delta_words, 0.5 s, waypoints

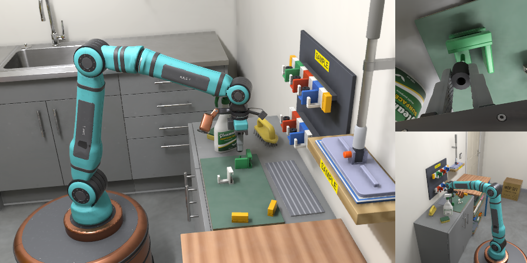R 118 843 1493, -1 100 1, 4 1 -100, 21. Base. Camera 1730, -2 46 89, 100 5 0

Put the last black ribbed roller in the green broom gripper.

R right 1 down 36 near 3 tipnear 1 close 21 B500500500
